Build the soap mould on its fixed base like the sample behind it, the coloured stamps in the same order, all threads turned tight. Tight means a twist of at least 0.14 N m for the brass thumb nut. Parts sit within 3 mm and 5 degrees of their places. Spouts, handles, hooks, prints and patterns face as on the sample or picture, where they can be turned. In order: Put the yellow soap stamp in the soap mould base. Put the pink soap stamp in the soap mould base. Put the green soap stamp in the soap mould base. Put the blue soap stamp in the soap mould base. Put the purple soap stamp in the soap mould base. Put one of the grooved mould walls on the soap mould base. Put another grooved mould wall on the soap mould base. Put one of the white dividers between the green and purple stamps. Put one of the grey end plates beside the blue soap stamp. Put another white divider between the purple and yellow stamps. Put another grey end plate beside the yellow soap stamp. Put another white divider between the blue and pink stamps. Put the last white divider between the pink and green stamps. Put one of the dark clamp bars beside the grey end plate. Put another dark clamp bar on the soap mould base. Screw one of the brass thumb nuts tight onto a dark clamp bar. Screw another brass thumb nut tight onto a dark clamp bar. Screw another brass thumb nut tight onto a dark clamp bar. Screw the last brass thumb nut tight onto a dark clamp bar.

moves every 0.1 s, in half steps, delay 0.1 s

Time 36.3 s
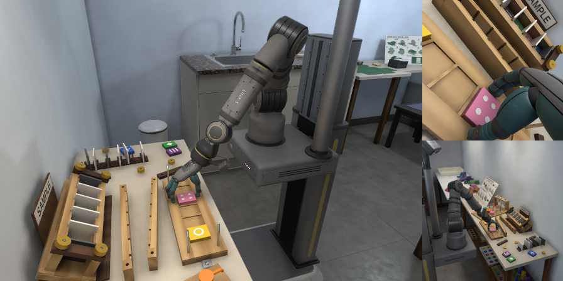C527 R486627412500600501404501471063t513502605i520577606m505577605e551518449

R493414514504500489500
R487408538506498477500
R479414567509494469500
R473432594508490465500
R469448612505488468500
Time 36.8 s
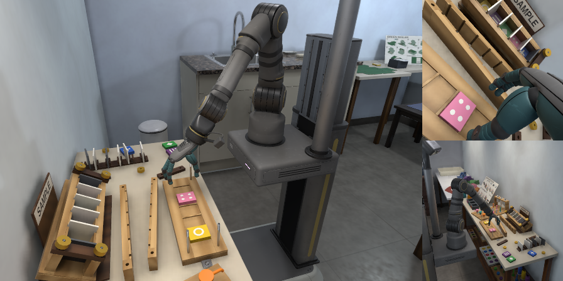C527 R484610420513599505405514471065t512500605i520578606m505578605e546510471

R466466622503488473500
R465478630503488480500
R464488632501488485500
R464494633500488489500
R464502633498488493500
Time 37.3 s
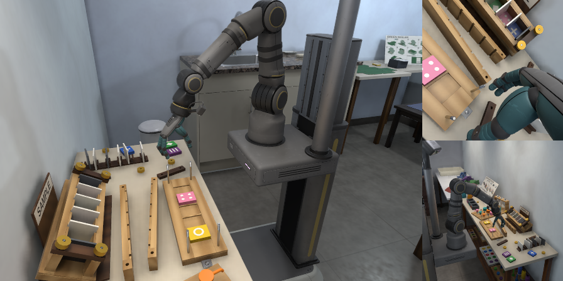C527 R477604445528596508411529464065t512500605i520578606m505578605e547509480

R464508633499488497500
R466514634497488501500
R466518634496490505500
R466524632497490509500
R467530630495490513500
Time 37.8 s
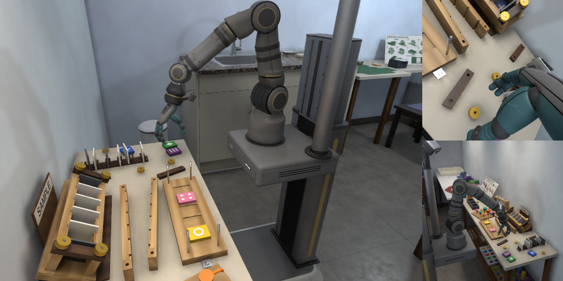C527 R470606473529596507415529457065t512500605i520578606m505578605e541510481

R470540627494488517500
R471550624493488521500
R475564614493490527500
R478576598491492533500
R486574571493496532500
